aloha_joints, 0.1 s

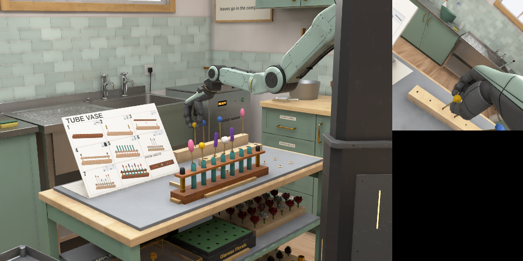R joints -38 41 54 5 -58 -8, 661 492 162, 1 0 -100, 71 70 1, 16, tips 20 38 148, 31 73 150, 8 75 150, -13 49 79. Torso joints 812. Base. Camera -1382 484 592, 98 0 -22, 0 -100 -1
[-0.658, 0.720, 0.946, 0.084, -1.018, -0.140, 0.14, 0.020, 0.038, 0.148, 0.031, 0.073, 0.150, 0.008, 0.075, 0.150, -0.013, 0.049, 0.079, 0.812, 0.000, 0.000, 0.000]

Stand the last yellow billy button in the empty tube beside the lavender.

[-0.658, 0.717, 0.961, 0.083, -1.029, -0.138, 0.01, 0.020, 0.045, 0.146, 0.030, 0.070, 0.149, 0.008, 0.072, 0.148, -0.013, 0.049, 0.076, 0.812, 0.000, 0.000, 0.000]
